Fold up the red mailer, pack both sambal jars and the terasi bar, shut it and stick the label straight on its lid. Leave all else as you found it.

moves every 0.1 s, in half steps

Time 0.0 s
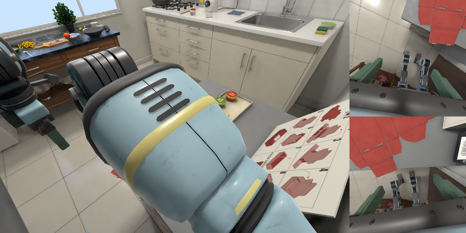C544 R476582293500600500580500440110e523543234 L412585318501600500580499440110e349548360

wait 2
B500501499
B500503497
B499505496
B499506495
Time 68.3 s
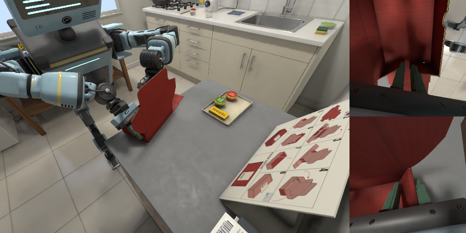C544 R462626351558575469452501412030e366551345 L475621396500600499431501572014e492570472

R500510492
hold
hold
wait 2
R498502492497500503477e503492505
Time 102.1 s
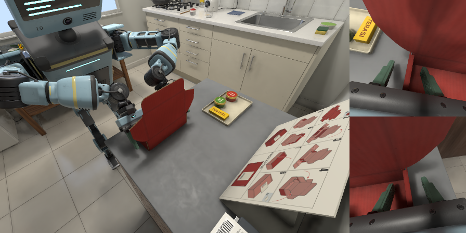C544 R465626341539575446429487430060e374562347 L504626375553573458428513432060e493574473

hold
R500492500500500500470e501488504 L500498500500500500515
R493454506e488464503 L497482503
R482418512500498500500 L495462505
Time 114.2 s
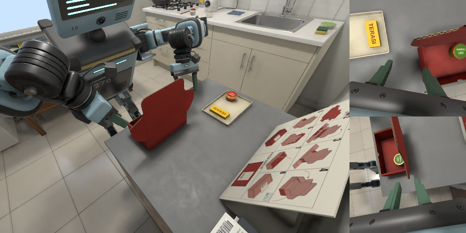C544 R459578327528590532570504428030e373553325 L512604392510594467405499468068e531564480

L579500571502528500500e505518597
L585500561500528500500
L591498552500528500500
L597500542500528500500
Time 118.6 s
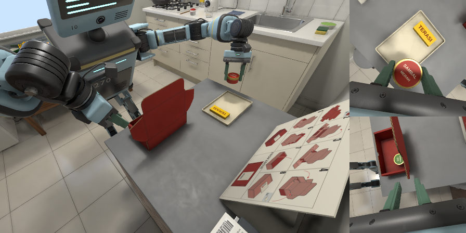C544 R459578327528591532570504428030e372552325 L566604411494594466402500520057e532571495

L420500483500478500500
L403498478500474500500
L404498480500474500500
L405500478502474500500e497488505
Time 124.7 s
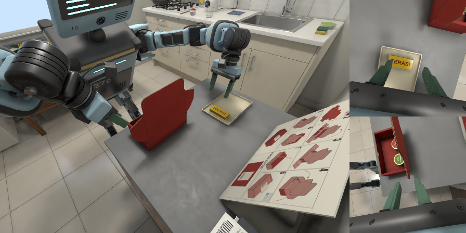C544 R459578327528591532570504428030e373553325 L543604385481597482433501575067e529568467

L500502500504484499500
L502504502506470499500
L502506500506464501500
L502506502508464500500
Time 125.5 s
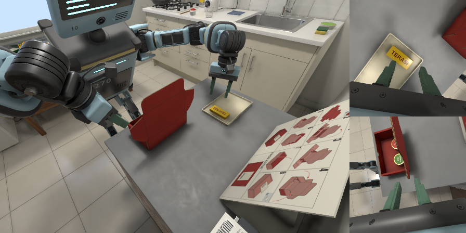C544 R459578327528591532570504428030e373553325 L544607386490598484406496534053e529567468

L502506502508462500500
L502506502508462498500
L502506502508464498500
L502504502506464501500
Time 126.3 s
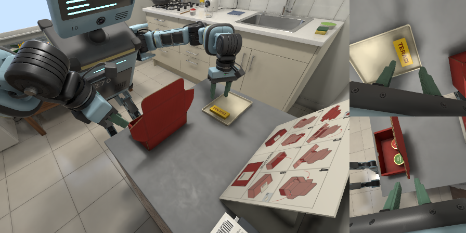C544 R459578327528591532570504428030e373553325 L545609386498600491403496478053e529566466

L502506500506464501500e496492491
L500508502508464500500
L500506502508464498500
L502512500508464498500
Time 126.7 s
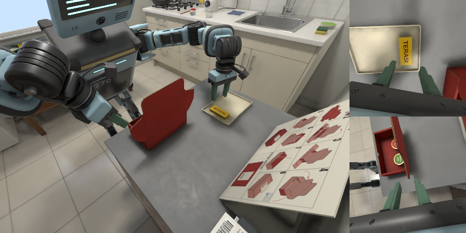C544 R459578327528591532570504428030e373553325 L545611386500600496413498452053e528565464

L507528496506466501500
L510548492506470501500
L512566489504482499500
L510574490e500530490
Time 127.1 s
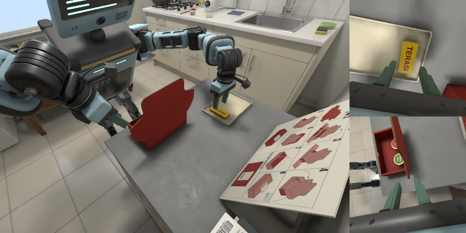C544 R459578327528591532570504428030e373553325 L547622385500600500423500437053e527570460

L507568492e501528494
L503554497e502524498
L502530500e502512498
L502510500
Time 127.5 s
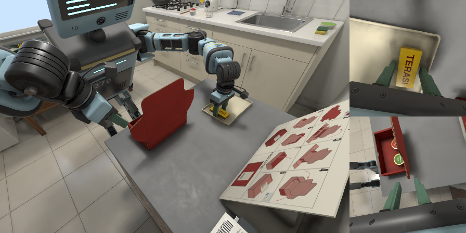C544 R459578327528591532570504428030e373553325 L548632384500600499422500437053e527574459

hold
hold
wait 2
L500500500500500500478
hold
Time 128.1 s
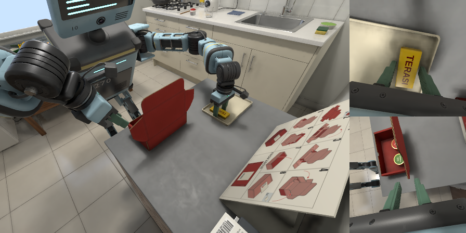C544 R459578327528591532570504428030e373553325 L548632384500600499422500437043e527574459

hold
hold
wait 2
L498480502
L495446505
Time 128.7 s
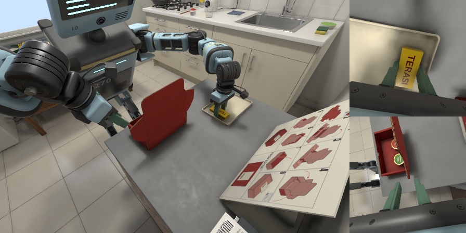C544 R459578327528591532570504428030e373553325 L548631384500600499422500437039e527574459

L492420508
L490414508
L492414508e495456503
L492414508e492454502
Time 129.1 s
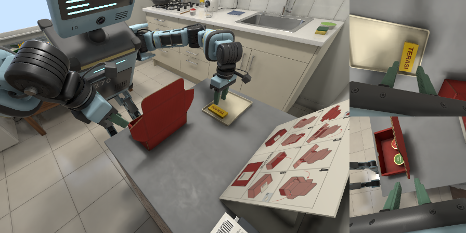C544 R459578327528590532570504428030e372552325 L546612386500600499422500437037e527566461

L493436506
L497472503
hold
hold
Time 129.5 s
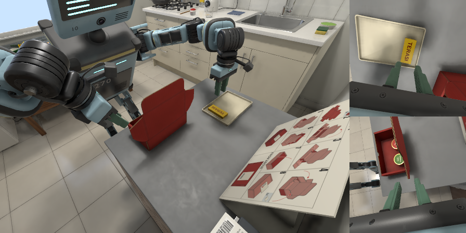C544 R459578327528591532570504428030e373553325 L545604386500600499422500437031e526561461

R500500500 L505546497500500500522
L509592494
L509606494
L509592494e505536495
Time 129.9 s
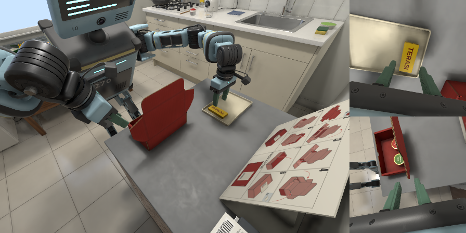C544 R459578327528591532570504428030e373553325 L547619385500600500422500437053e527569461

L505576497
L502558498
L502534500
hold
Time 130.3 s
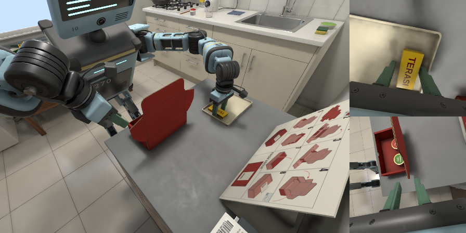C544 R459578327528591532570504428030e373553325 L547632385500600499422500437053e528574460

hold
L500500500
L500500500500500500476
hold
hold
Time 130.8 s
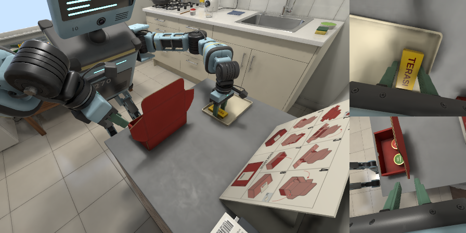C544 R459578327528591532570504428030e373553325 L547632385500600499422500437040e528574460

hold
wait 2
L500496500
L497468503
L493436506500502500500
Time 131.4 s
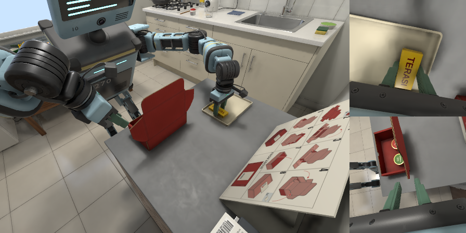C544 R459578327528591532570504428030e373553325 L547629385500600499422500437039e528573461

L482416510500508500500
L473412516500514500500
L460420523500522502500e501460524
L449432528500530502500e501462534
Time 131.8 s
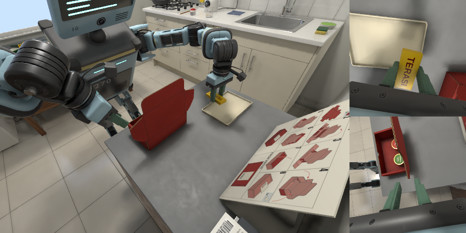C544 R459578327528590532570504428030e373553325 L541611388500600499416499446039e528565465

L442454533502534500500
L440474536502536500500
L438490534500536502500
L437496532500536502500
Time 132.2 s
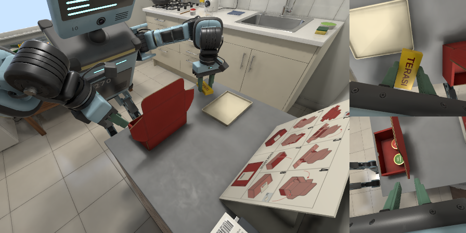C544 R459578327528590532570504428030e373553325 L528604396500600499405500469039e529562473

L438500526500536500500
L438500518500536500500e500494510
L438500507500536502500
L439500495500536502500
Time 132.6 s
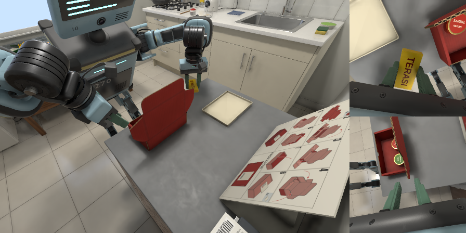C544 R459578327528591532570504428030e373553325 L515604400500600499400500497039e530562476

L439500483500536500500
L438500471500536500500
L440502460500536500500
L441502454500536500500e483494440
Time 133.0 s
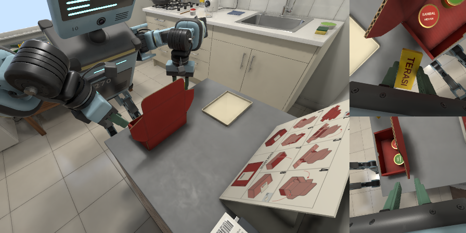C544 R459578327528591532570504428030e373553325 L501604394500600499403500524039e528561467

L440502450500536500500e478492437
L440502450500536500500e473492434
L442502449500536500500e471498435
L442502449500536500500e470500439
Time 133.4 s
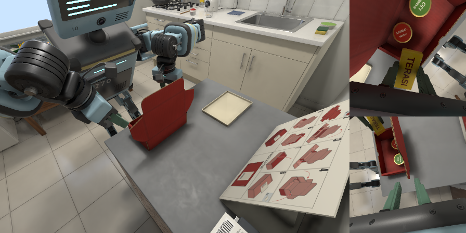C544 R459578327528591532570504428030e373553325 L488605384500600500413501550039e522560453

L440506450500536500500e466500438
L442510449498534500500e464504438
L448536452498528500500e470518447
L459560462500520500500e476532454
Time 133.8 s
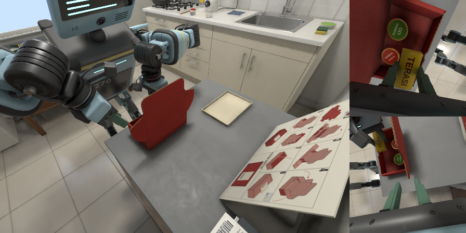C544 R459578327528591532570504428030e373553325 L475609373500600499428501570039e515562440

L477546478e487520476
L492514493e497506495
L498498500498500500500
hold
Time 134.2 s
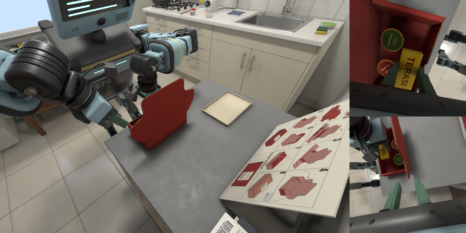C544 R459578327528591532570504428030e373553325 L472615370500600499431501573039e513565436

L500504500
L500528500
L500552502
L500558502
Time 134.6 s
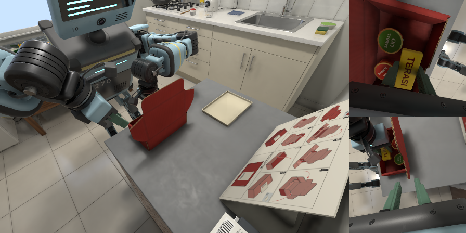C544 R459578327528591532570504428030e373553325 L472620370500600499432501573039e514568436

L500552502
L500546502
L500542500e502516502
L500526500
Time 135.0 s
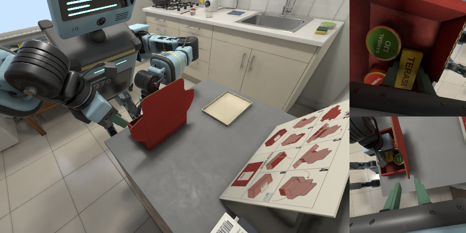C544 R459578327528591532570504428030e373553325 L472631371500600499431500573039e514573436

hold
L500502500
L500500500
L500500500500500500510
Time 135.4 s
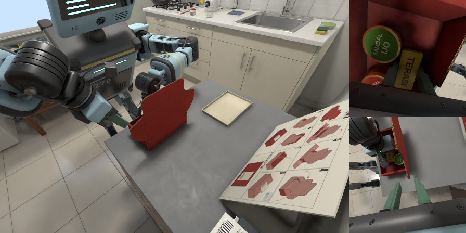C544 R459578327528591532570504428030e373553325 L472632371500600499432501573039e514574436

L500498500500500500507
hold
L500500500
L500496500
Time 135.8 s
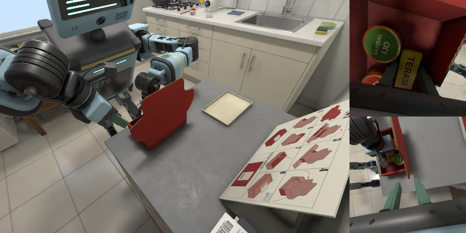C544 R459578327528591532570504428030e373553325 L472632371500600499432501573046e514574436

L502466500
L504432499
L505412505
L509406512e501450516
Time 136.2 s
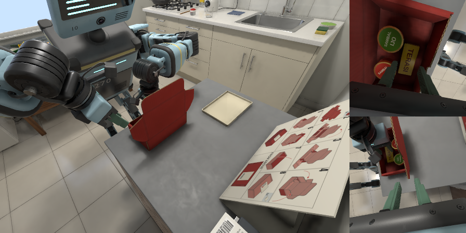C544 R459578327528590532570504428030e373553325 L473617371500600499431501573046e514568437

L519408520497500505500e510452528
L530414526492500510500e525468548
L547426537487500517500e540484569
L559440544484500522500
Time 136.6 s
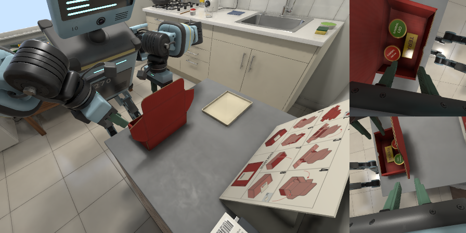C544 R459578327528590532570504428030e373553325 L481599378491599492431500573046e520560447

L563448545481500525500
L563450545481500525500
L565448543482500522500
L569448534482500522500
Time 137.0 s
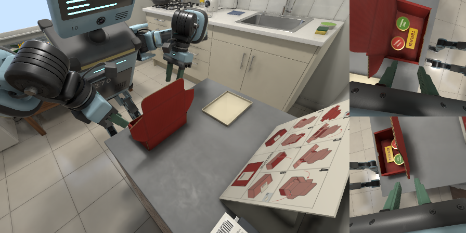C544 R459578327528590532570504428030e373553325 L496588387474594478432498573046e528564467

L578456509487500517500e509502541
L582464482492500510500
L581472460497500505500
L576480453
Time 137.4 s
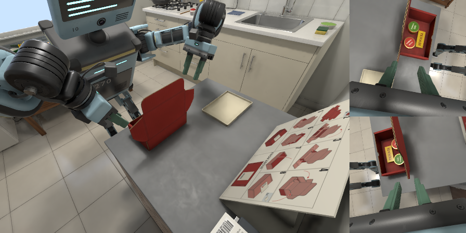C544 R459578327528591532570504428030e373553325 L514580382467590473432497573046e529564469

L546490469
hold
L500500498
hold
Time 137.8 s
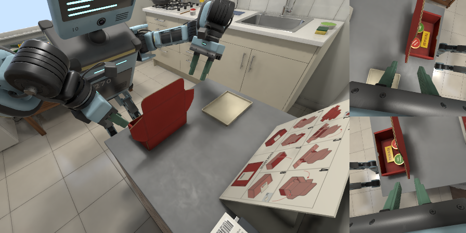C544 R459578327528591532570504428030e373553325 L517579380467591473432497573046e527563464

L500500498
hold
R506516507500500498506 L492516493498500500490
R516546519497500497500 L480544484496498499500
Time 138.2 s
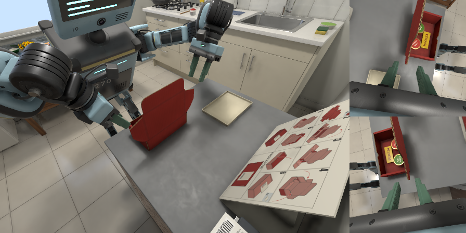C544 R460581328529590532570503428036e373554325 L516582379467590472431498573036e528564464

R524566525 L475564479e507526505
R524566525498500498500 L475566479497500497500
R521562522 L477562480
R519560520e505520497 L480558482
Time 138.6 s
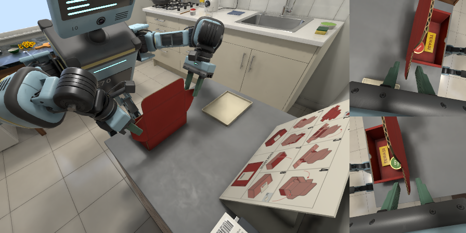C544 R465595333530591530570501428036e373560323 L511596374469590470431500573036e529570464

R516544515 L484542485
R508520507 L492520493
hold
hold
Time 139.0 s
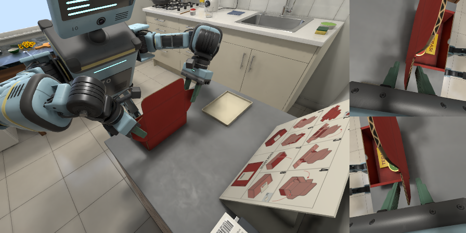C544 R467599335530591530570501428036e374561323 L509600373469590470431500573036e529573463

hold
R500500500500500498464 L502502500500498500464
hold
L500500500500500500500
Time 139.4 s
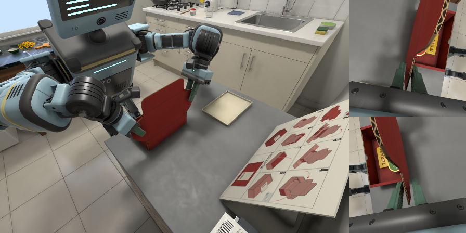C544 R467599335531590530570500428014e374561323 L509600373469590470431500572008e529573464

hold
hold
hold
R500500500500508500500 L498500502500492500500
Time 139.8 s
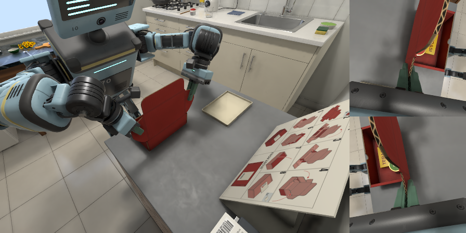C544 R467599335531590530569501428002e374561323 L509600373469590470430500572002e529573464

R498498502500524500500 L497500503500478500500
R497498505500534500500 L495500503500468500500
R497498507500536500500 L493500504500464500500
R497498507500536500500 L493500504502462500500e504488518
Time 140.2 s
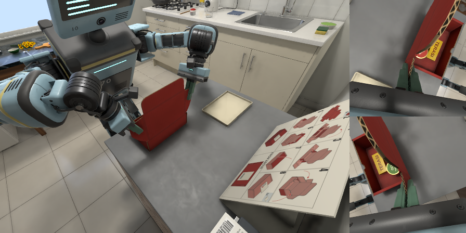C544 R466599336537590522549501413002e370560322 L508600374477590463415501553002e530572468

R497498507500536500500e482478504 L493500504502464500500e500486516
R498498509500536502500 L495500503502464500500e501486514
R500498508500536502500 L494500501502464500500
R500502508500536502500 L492504502502464500500
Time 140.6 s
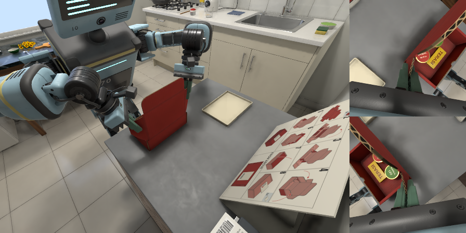C544 R465599337541591511524501403002e367556323 L507600375487590458404500528002e530569471

R499498506500536500500 L492500500502464500500
R500498508500536500500 L492500500502464500500
R500498508500536500500 L492500500502464500500
R502498510500536500500 L492502500502464500500
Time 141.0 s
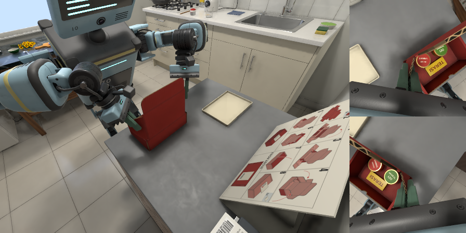C544 R465600339542591499496501400002e366552324 L505600375499590457400499501002e530567471

R504498509500534500500e511474512 L492502500502464500500
R504498509500534500500e513472513 L491500498502464500500e493480485
R504498509500536500500e517480511 L491500498502464500500
R504498509500536500500e522496505 L491500496502464500500
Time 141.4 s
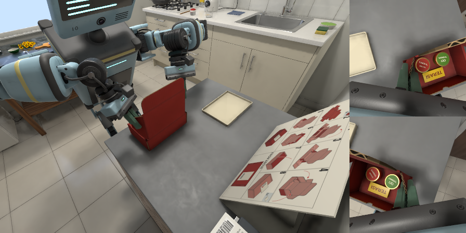C544 R465600340540591488469500405002e369547327 L504600375511590458404499474002e529564468

R506498509502534500500e524500505 L491502496502466500500
R506498509502534500500 L491502496500466500500
R506496511500534500500 L491500496500464500500
R506498511502534500500e530502506 L490500494500464500500
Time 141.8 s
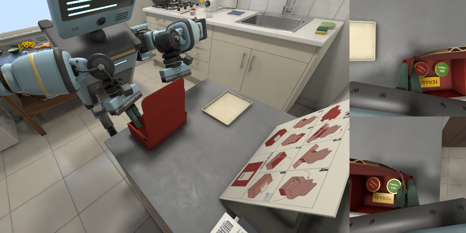C544 R466599342535591477445500417002e374545328 L503600374521590463415499448002e527561464

R508500508502534500500e534508505 L490500492502466500500
R508500508502534500500 L490500492502466500500
R508498510502534500500 L490500494500466500500
R509496512502534500500 L490500494500466500500
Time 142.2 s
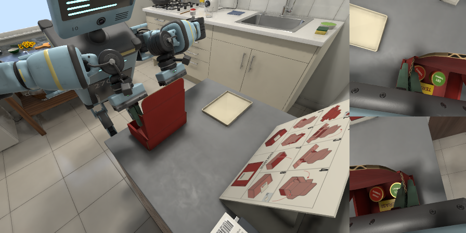C544 R467600342527591468424500435002e380545330 L501600373530591471432499427002e524559457

R508498510502534500500 L490500492500466500500
L492500493500484498500
R503498503502486498500 L497500497498514500500
R500496502502464498500 L500500500498534500500e511502524
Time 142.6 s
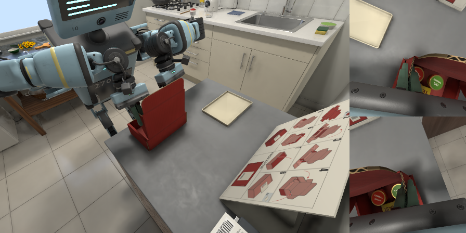C544 R467600343525591467421500438002e383544332 L501600373531591472435499424002e522558454

R498496500502460500500 L500500502500542500500
R498498498502460500500 L500500502500542500500
R500500498502458498500 L502502502500542500500
R500498498502458498500e470516486 L504500501498542500500
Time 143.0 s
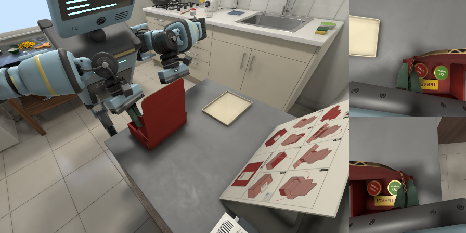C544 R466600342534591476443500418002e376548328 L502600374522591464416499446002e526560461

R500496498502458500500 L502500502498542500500
R497498497502460500500 L504500501500540500500
R497498495502460498500 L504500499500542500500
R499498496500468498500 L504500499500532500500e505506515
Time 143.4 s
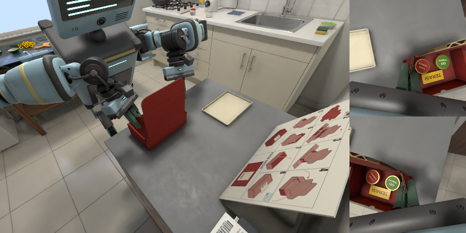C544 R465600340539591487468501405002e370552325 L504600375511591459404499473002e528564467

R502498500500484498500 L500502500500516500500
hold
hold
hold
R502498502500498500538 L498500498500500500538
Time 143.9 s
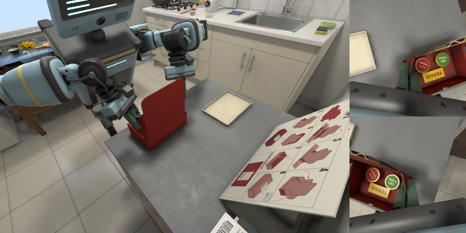C544 R465600340540591489472501404002e370553324 L504600375509590458403499476002e529564468

hold
hold
hold
hold
